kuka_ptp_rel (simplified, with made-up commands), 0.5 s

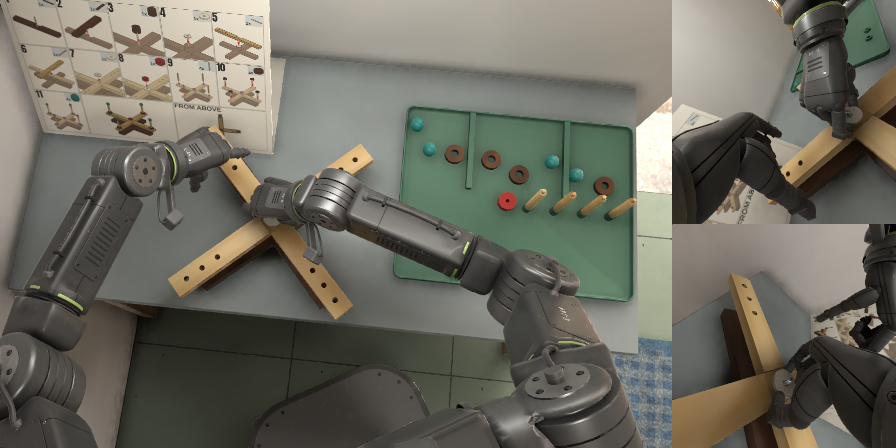R joints 22 24 -46 91 38 -50 -11, 486 -52 74, 4 1 -100, 64 77 4, 15, tips 14 20 90, 14 58 92, 5 37 55, -8 36 48, -18 35 44. L joints 58 17 -77 60 92 -45 -52, 576 -5 133, 6 -7 -100, -21 97 -8, 61, tips 13 11 103, 13 -89 104, 5 -37 62, -8 -34 56, -18 -33 51. Torso joints 856. Base. Camera 187 -37 1130, 23 -10 -97, -40 -92 0

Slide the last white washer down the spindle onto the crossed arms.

R: GRIP(25.4)
R: SET_thumb({thumb_x -0.2, thumb_y -9.0, thumb_z 1.0})
R: SET_index({index_x -1.0, index_y 9.9, index_z -0.2})
R: SET_middle({middle_x 0.0, middle_y 0.0, middle_z 2.3})
R: SET_ring({ring_x 0.1, ring_y -0.6, ring_z 1.8})
R: SET_little({little_x -0.2, little_y 0.0, little_z 1.0})
L: GRIP(60.5)
